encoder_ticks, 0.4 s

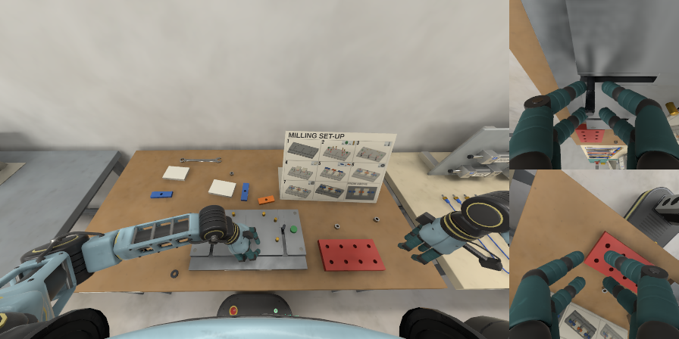R joints 103 117 -116 128 76 -83 -111, 271 -450 158, 0 0 -100, -57 82 0, 22, tips 19 -19 131, 19 19 131, -19 19 131, -19 -19 131. L joints 35 40 -76 122 -130 66 74, 299 6 62, 0 -43 -90, 100 0 0, 17, tips 19 16 132, 19 -17 132, -19 -14 131, -19 14 130. Torso joints 822. Base. Head 0 50. Camera 129 -2 668, 65 0 -76, 0 -100 0
3217,3383,732,3510,2918,1108,780,22,19,-19,131,19,19,131,-19,19,131,-19,-19,131,2446,2509,1182,3435,569,2793,2893,17,19,16,132,19,-17,132,-19,-14,131,-19,14,130,822,0,0,2048,2047,2614

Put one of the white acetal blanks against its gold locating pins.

3216,3384,732,3510,2918,1107,780,22,19,-19,131,19,19,131,-19,19,131,-19,-19,131,2491,2472,1214,3331,650,2792,2814,15,19,15,132,19,-16,131,-19,-15,131,-19,15,131,822,0,0,2048,2048,2614
